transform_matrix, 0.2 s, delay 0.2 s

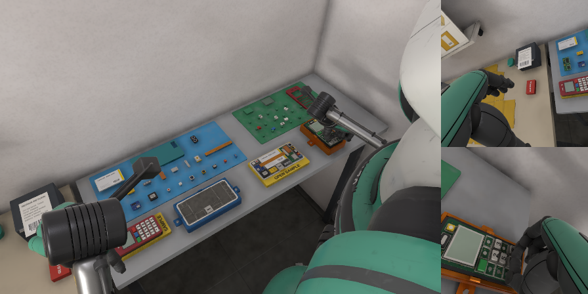R 220 -450 30, 0 0 -100, -57 -82 0, 0, tips 18 40 105, 19 50 106, 7 44 67, -10 40 59, -21 40 53. L 415 274 340, 0 0 -100, -100 0 0, 96, tips 15 12 123, 21 -106 124, 4 -106 125, -12 -107 122, -28 -104 102. Base. Camera 116 328 812, 39 -53 -75, -83 -56 -3
right matrix: 0.822 -0.570 0.004 0.220 -0.569 -0.822 -0.004 -0.450 0.006 0.001 -1.000 0.030; gripper: 0.000; thumb: 0.018 0.040 0.105; index: 0.019 0.050 0.106; middle: 0.007 0.044 0.067; ring: -0.010 0.040 0.059; little: -0.021 0.040 0.053
left matrix: 0.000 -1.000 0.000 0.415 -1.000 0.000 -0.001 0.274 0.001 0.000 -1.000 0.340; gripper: 0.096; thumb: 0.015 0.012 0.123; index: 0.021 -0.106 0.124; middle: 0.004 -0.106 0.125; ring: -0.012 -0.107 0.122; little: -0.028 -0.104 0.102
base: 0.000 0.000 0.000

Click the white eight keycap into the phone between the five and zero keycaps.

right matrix: 0.766 -0.643 -0.002 0.219 -0.643 -0.766 0.003 -0.449 -0.004 -0.001 -1.000 0.022; thumb: 0.018 0.045 0.103; index: 0.020 0.047 0.105; middle: 0.007 0.045 0.063; ring: -0.010 0.041 0.057; little: -0.021 0.041 0.051
left matrix: 0.000 -1.000 0.000 0.415 -1.000 0.000 0.000 0.274 0.000 0.000 -1.000 0.340
